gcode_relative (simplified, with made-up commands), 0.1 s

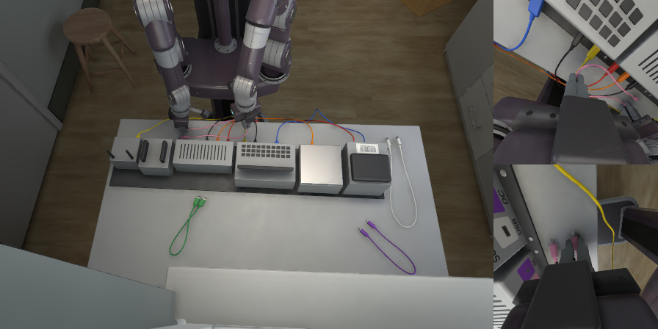R 262 -150 13, 1 -10 -99, -100 -4 -1, 10. L 285 94 91, 0 -1 -100, 41 -91 1, 3. Base. Camera 914 141 1139, -41 -3 -91, -4 100 -2

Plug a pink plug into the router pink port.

T1 G91 G1 X0.0 Y0.0 Z0.0 A0.0 B0.0 C0.0 S5.6
T2 G91 G1 X0.0 Y0.0 Z0.0 A0.0 B0.0 C0.0 S0.4
